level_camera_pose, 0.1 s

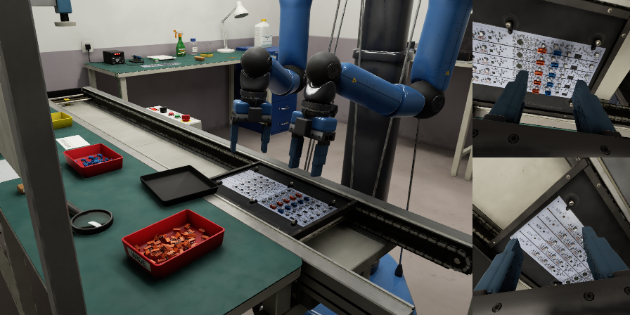R 34 353 969, -8 99 -7, 98 9 18, 74. L 160 349 823, -13 98 -12, 65 0 -76, 56. Base. Camera 1215, 0 37 93, 100 0 0
R508588492492599493598509518074 L540587456487598488565500424056 B500500500

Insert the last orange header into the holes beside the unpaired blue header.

R508588493492599493598509518094 L547582458485598487565500424088
